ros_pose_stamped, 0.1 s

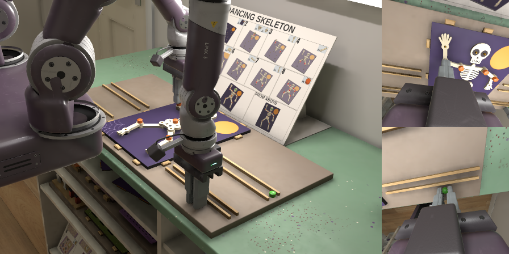R 273 -291 31, 1 0 -100, 0 -100 0, 13. L 498 84 60, -1 0 -100, 0 -100 0, 0. Base. Camera -231 -925 610, 54 71 -46, 80 -60 2
right_pose: {position: {x: 0.2726, y: -0.2909, z: 0.0306}, orientation: {x: -1.000, y: -0.002, z: -0.003, w: 0.002}}
right_gripper: {position: 0.0129}
left_pose: {position: {x: 0.4980, y: 0.0841, z: 0.0603}, orientation: {x: -1.000, y: -0.001, z: 0.003, w: 0.002}}
left_gripper: {position: 0.0000}
base: {forward: 0.0000, left: 0.0000, turn_left: 0.000}

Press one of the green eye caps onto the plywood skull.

right_pose: {position: {x: 0.2727, y: -0.2909, z: 0.0303}, orientation: {x: -1.000, y: -0.002, z: -0.003, w: 0.002}}
right_gripper: {position: 0.0000}
left_pose: {position: {x: 0.4973, y: 0.0843, z: 0.0503}, orientation: {x: -1.000, y: -0.001, z: 0.004, w: 0.002}}
base: {forward: -0.0001, left: 0.0001, turn_left: 0.000}
